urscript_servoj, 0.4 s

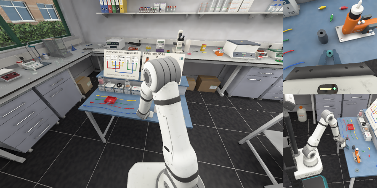R joints -22 30 134 -121 30 -22, 538 92 884, 61 -22 -76, -33 -94 1, 19. Torso joints 505. Base. Head 0 40. Camera 9 150 1546, 77 0 -64, 0 -100 0
servoj([-0.3894, 0.5283, 2.3415, -2.1032, 0.5261, -0.3809])
rq_move(212)
set_torso([0.505])
set_base([0.000, 0.000, 0.0000])
set_head([0.0008, 0.6964])

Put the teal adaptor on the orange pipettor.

servoj([-0.3026, 0.3767, 2.2813, -1.7343, 0.4605, -0.7894])
rq_move(254)
